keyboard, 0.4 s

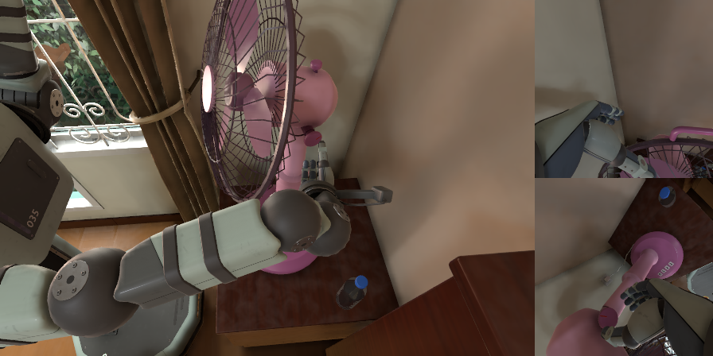R 96 406 345, 6 -12 99, 3 99 12, 50, tips 13 10 104, 17 73 105, 4 70 104, -11 69 103. L -44 98 558, 43 76 -48, -67 -9 -74, 81, tips 13 10 103, 18 -89 104, 3 -89 105, -11 -90 102. Camera 1514, 0 81 59, 100 1 0

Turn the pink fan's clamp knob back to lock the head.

R> a9 r6 s43 z22 thumb -1 -7 0 index 0 5 1 middle 0 6 1 ring 0 7 -1
